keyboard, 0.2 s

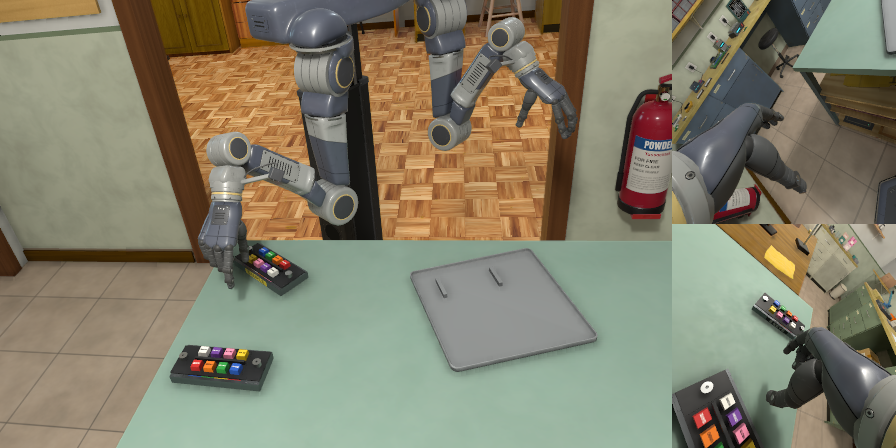R -282 687 902, -1 100 0, -22 -1 -98, 45, tips 15 5 124, 15 87 126, 6 43 75, -10 40 66, -22 39 60. L 419 637 1274, 0 100 0, -73 0 69, 96, tips 15 12 123, 21 -106 124, 4 -106 125, -13 -107 122, -28 -104 102. Base. Camera 775, -7 55 83, 99 12 0

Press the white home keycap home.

R> d3 w7 x1
